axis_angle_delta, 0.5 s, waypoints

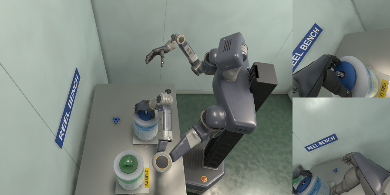R 444 -229 357, 9 87 -49, 99 -10 0, 88, tips 15 -4 124, 21 98 125, 4 99 125, -12 99 121, -28 99 105. L 432 98 256, 2 7 -100, -93 36 1, 90, tips 15 7 124, 21 -97 125, 4 -98 125, -12 -91 122, -27 -92 108. Base. Camera 288 774 1311, 12 -59 -79, -98 -21 0

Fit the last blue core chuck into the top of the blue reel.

right position: 0.0 0.0 0.0; gripper: 8.8; thumb: 0.0 -0.1 0.0; index: 0.0 0.0 0.0; middle: 0.0 0.0 0.0; ring: 0.0 0.1 0.0; little: 0.0 0.0 0.0
left position: 0.0 0.0 0.0; rotation: 0.28 0.95 0.09 0.2; gripper: 9.6; thumb: 0.0 0.7 -0.2; index: 0.0 -1.0 -0.2; middle: 0.0 -1.2 -0.1; ring: 0.0 -1.4 -0.1; little: -0.1 -1.3 -0.6
base: 0.0 0.0 0.0
